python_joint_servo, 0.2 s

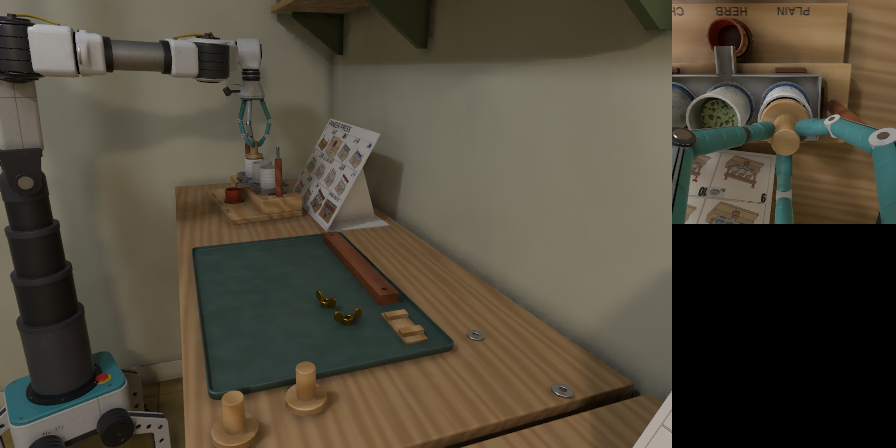R joints 88 15 -83 76 86 -96 14, 665 -9 188, 0 0 -100, 68 74 0, 21, tips 0 -16 199, 16 9 199, -14 8 199. Torso joints 431. Base. Camera -89 -1382 426, 60 74 -32, 78 -63 1
arm.servo_j([1.541, 0.253, -1.454, 1.321, 1.506, -1.670, 0.237])
arm.gripper.move(0.021)
arm.move_thumb(0.000, -0.016, 0.199)
arm.move_index(0.016, 0.009, 0.199)
arm.move_middle(-0.014, 0.008, 0.199)
torso.move(0.431)
base.move(0.000, 0.000, 0.000)

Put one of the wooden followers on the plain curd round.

arm.servo_j([1.527, 0.253, -1.459, 1.321, 1.495, -1.657, 0.235])
arm.gripper.move(0.006)
arm.move_thumb(0.000, -0.006, 0.196)
arm.move_index(0.003, 0.001, 0.194)
arm.move_middle(-0.001, 0.000, 0.194)
